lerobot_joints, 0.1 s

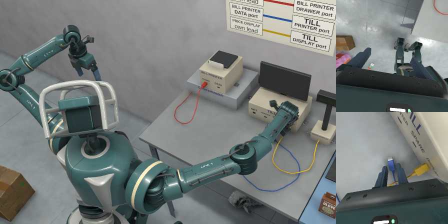R joints 93 41 -103 41 117 -78 -70, 620 -379 27, 11 28 -95, 93 -38 0, 24. L joints 8 131 30 107 -37 106 -146, 281 308 344, 0 0 -100, 0 -100 0, 110. Torso joints 287. Base. Camera -314 -771 1197, 49 53 -70, 61 -77 -16
{"right_j1.pos": 93.2, "right_j2.pos": 40.6, "right_j3.pos": -103.4, "right_j4.pos": 41.3, "right_j5.pos": 116.7, "right_j6.pos": -78.1, "right_j7.pos": -70.5, "right_grip.pos": 22, "left_j1.pos": 7.9, "left_j2.pos": 131.1, "left_j3.pos": 29.8, "left_j4.pos": 107.3, "left_j5.pos": -37.1, "left_j6.pos": 105.9, "left_j7.pos": -146.1, "left_grip.pos": 100, "t1.pos": 287.2, "forward.pos": 0.0, "left.pos": 0.0, "turn_left.pos": 0.0}

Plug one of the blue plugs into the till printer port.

{"right_j1.pos": 92.1, "right_j2.pos": 40.2, "right_j3.pos": -103.0, "right_j4.pos": 41.0, "right_j5.pos": 116.5, "right_j6.pos": -77.2, "right_j7.pos": -70.5, "right_grip.pos": 22, "left_j1.pos": 7.9, "left_j2.pos": 131.1, "left_j3.pos": 29.8, "left_j4.pos": 107.3, "left_j5.pos": -37.1, "left_j6.pos": 105.9, "left_j7.pos": -146.1, "left_grip.pos": 100, "t1.pos": 287.3, "forward.pos": 0.3, "left.pos": 0.0, "turn_left.pos": 0.0}
